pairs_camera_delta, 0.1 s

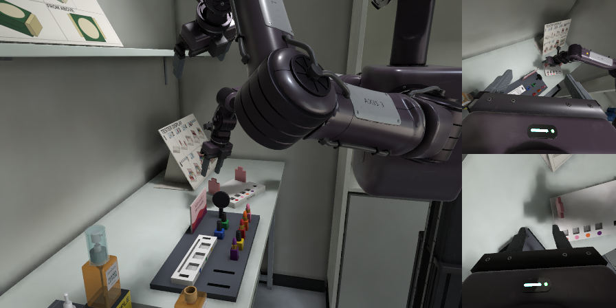R -76 65 1213, -26 87 42, 72 -11 68, 55. L -72 -208 745, -27 38 88, 78 -45 43, 110. Base. Camera 559, 0 -96 -29

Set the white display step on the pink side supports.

R: position x=-4 y=+4 z=-53 rotation rx=-4.5 ry=+6.6 rz=+3.6 grip=+10 | L: position x=+0 y=+0 z=-1 rotation rx=+0.1 ry=+0.0 rz=+0.0 | base forward=+0 left=+0 turn_left=+0.0
